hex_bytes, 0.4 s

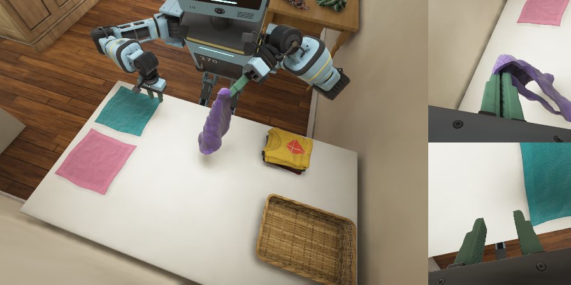R -234 783 641, -1 100 0, -94 -1 34, 37. L 80 494 438, -68 58 -44, 5 64 77, 3. Base. Camera 969, 4 88 46, 100 -5 0

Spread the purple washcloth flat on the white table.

800800800800800800AA2800800800800800800FA47FC80B801
